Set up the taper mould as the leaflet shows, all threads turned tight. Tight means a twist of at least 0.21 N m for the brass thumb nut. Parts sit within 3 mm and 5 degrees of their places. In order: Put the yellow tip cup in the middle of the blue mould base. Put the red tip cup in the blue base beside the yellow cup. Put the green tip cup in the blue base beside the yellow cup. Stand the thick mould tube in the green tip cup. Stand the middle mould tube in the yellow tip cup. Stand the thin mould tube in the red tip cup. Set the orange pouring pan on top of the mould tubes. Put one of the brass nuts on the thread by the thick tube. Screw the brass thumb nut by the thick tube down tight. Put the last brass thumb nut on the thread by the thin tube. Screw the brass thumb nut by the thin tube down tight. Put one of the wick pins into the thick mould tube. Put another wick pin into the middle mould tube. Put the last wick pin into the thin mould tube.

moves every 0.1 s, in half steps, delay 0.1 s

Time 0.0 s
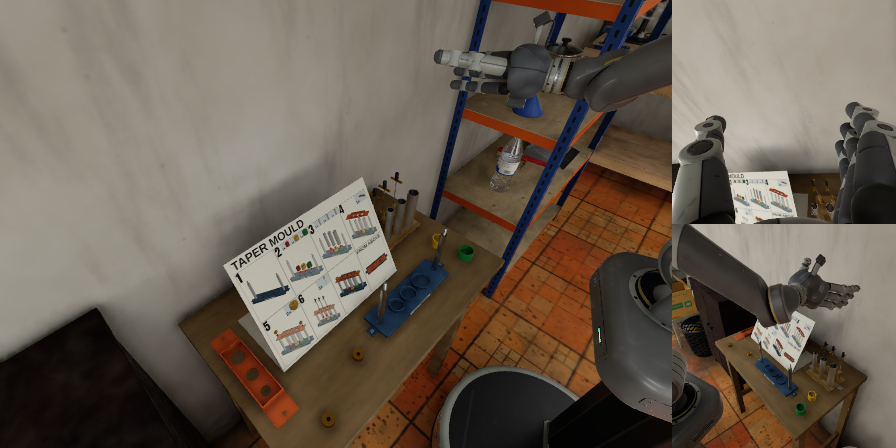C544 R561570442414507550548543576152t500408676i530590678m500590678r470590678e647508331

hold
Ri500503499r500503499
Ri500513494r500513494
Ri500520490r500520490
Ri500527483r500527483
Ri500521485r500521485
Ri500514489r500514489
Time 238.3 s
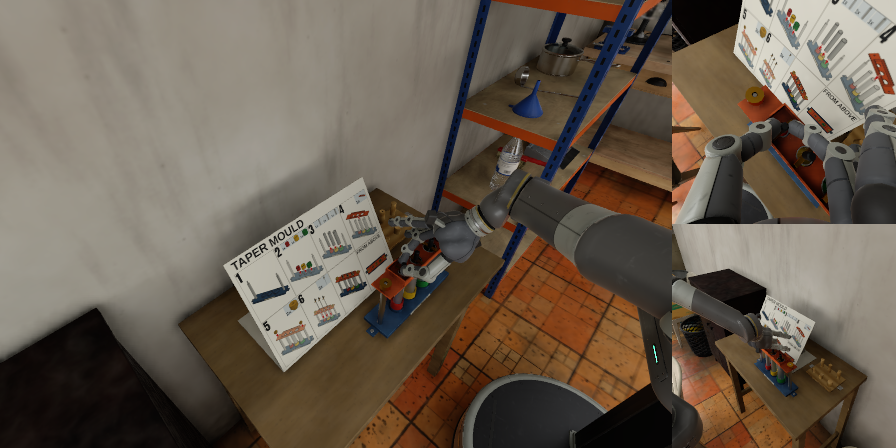C544 R539659382435575506499492600008t500484676i530610669m500515678r470606670e584565289

R500498500t500501500m500499500
Rt500498500m500501500
Rt500497500m500503500
Rt500496499m500503499
hold
R500498500t500497500i500507495m500503500r500509494
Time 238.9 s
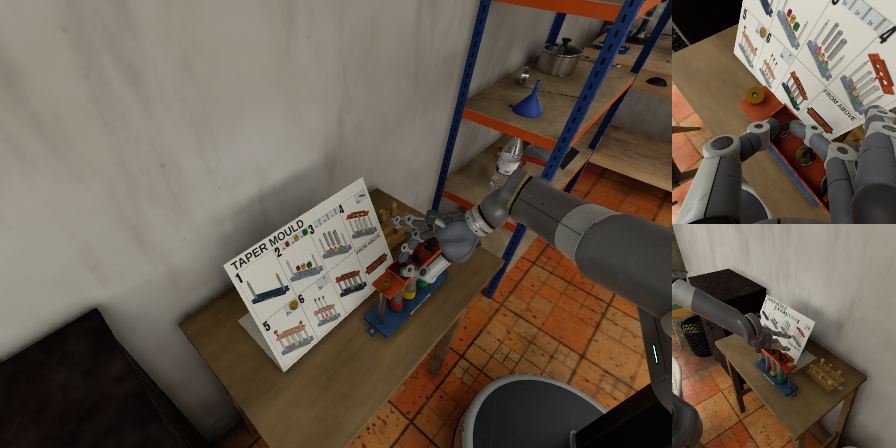C544 R539659382435575506499492600014t500481676i530610669m500518678r470606670e584564289

R500484500t500489500i500510492m500510500r500512492
R500468500t500481500i500509493m500518500r500512492
R502450500t500475500i500508493m500524500r500509494
R500438500i500509492r500507495
R500432500i500505496r500505496e530464489
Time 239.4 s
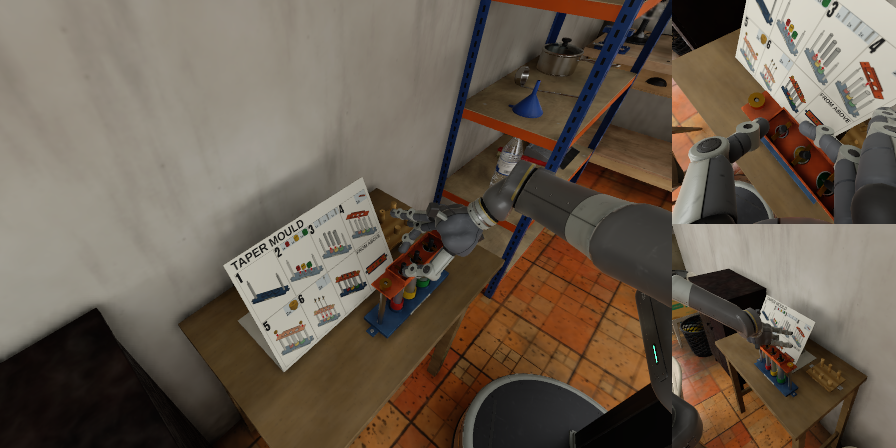C544 R539650382435575506499492600055t500460676i530619662m500539678r470621660e589558287

R500428500i500505496e530466489
R498430500e530466491
R500436502r500501499e527470494
R500446502i500502498
R498456500
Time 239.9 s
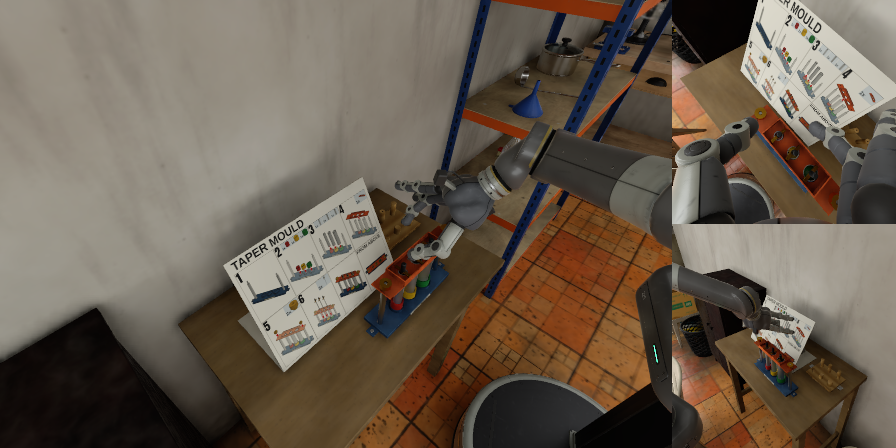C544 R539632382435575506499491600069t500453676i530623659m500545678r470624657e597549284

R498470500
R500484500
R500494500
R500498500
hold
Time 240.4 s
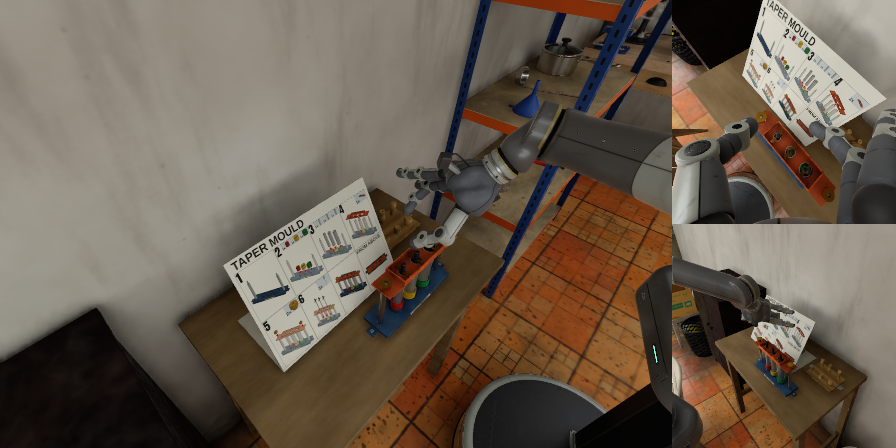C544 R538626382435576506499492600069t500453676i530623659m500545678r470625657e599547284

hold
hold
hold
hold
hold
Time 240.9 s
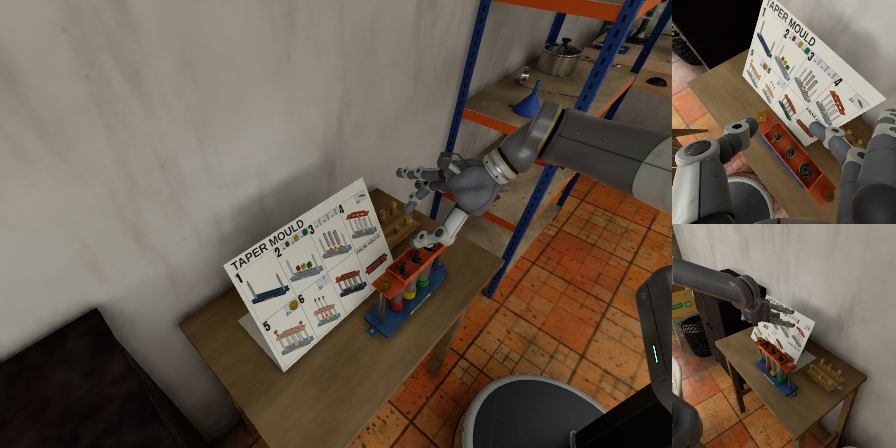C544 R538626382435575506499492600069t500453676i530623659m500545678r470625657e599547284

hold
hold
hold
hold
hold
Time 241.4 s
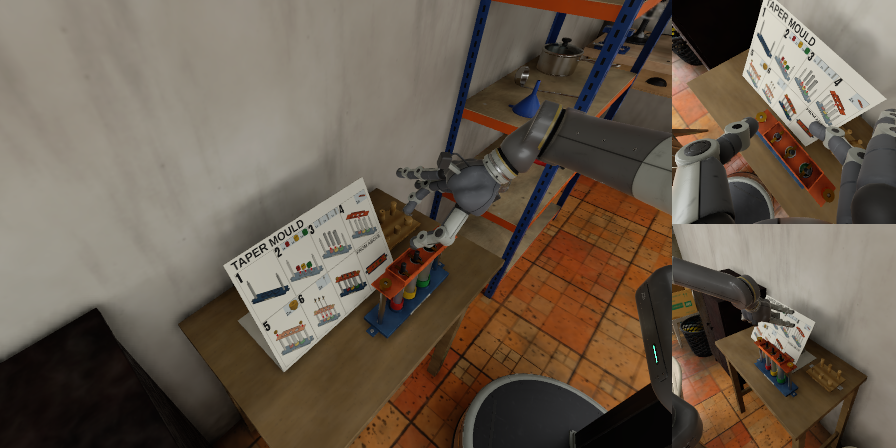C544 R538626382435575506499492600069t500453676i530623659m500545678r470625657e599547284

done
